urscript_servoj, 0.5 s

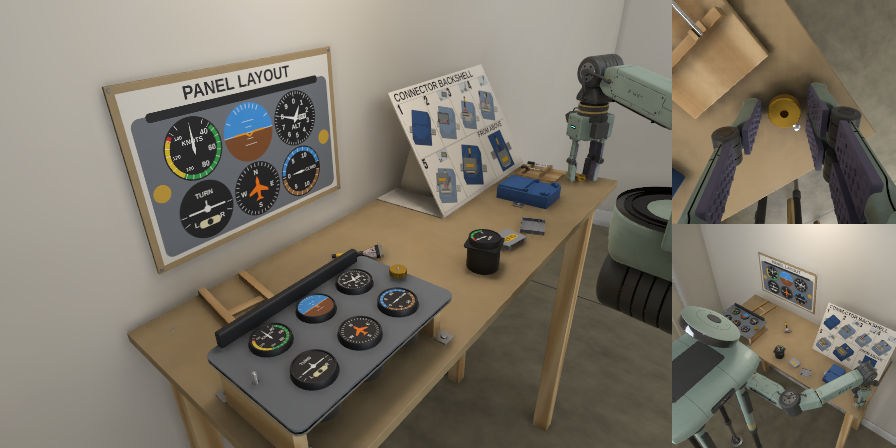R joints 100 102 -81 68 -82 103 9, 486 -557 22, 0 1 -100, -63 -77 0, 37. Torso joints 564. Base. Camera 179 615 459, 64 -62 -45, -72 -69 -7
servoj([1.7411, 1.7830, -1.4168, 1.1798, -1.4245, 1.7938, 0.1562])
rq_move(176)
set_torso([0.564])
set_base([0.000, 0.000, 0.0000])

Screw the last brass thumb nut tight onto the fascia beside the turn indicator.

rq_move(221)
set_base([0.000, 0.000, -0.0001])
